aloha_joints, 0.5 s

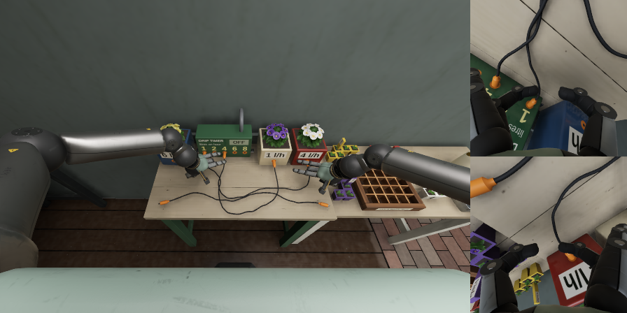R joints 56 66 -86 99 -43 -21 51, 526 -359 894, 33 10 -94, 45 86 25, 29, tips 0 -24 129, 23 100 132, 0 22 130, -23 103 129. L joints 72 36 -105 95 -49 -29 81, 563 146 898, 33 -9 -94, -47 85 -25, 29, tips 0 24 129, 23 -103 129, 0 -22 131, -23 -102 129. Torso joints 892. Base. Head 0 54. Camera 129 -1 1608, 58 0 -81, 0 -100 0
[1.262, 0.630, -1.828, 1.661, -0.852, -0.508, 1.419, 0.23, 0.000, 0.024, 0.129, 0.023, -0.103, 0.129, 0.000, -0.022, 0.131, -0.023, -0.102, 0.129, 0.972, 1.146, -1.508, 1.722, -0.744, -0.359, 0.890, 0.23, 0.000, -0.024, 0.129, 0.023, 0.100, 0.132, 0.000, 0.022, 0.130, -0.023, 0.103, 0.129, 0.892, 0.000, 0.000, 0.000, 0.002, 0.943]

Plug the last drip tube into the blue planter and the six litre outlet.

[1.207, 0.675, -1.777, 1.751, -1.171, -0.638, 2.076, 0.23, 0.000, 0.024, 0.129, 0.023, -0.102, 0.130, 0.000, -0.023, 0.130, -0.023, -0.102, 0.129, 0.919, 1.112, -1.470, 1.841, -0.974, -0.637, 1.538, 0.22, 0.000, -0.024, 0.129, 0.023, 0.103, 0.128, 0.000, 0.022, 0.131, -0.023, 0.102, 0.130, 0.892, 0.000, 0.000, 0.000, 0.000, 0.943]
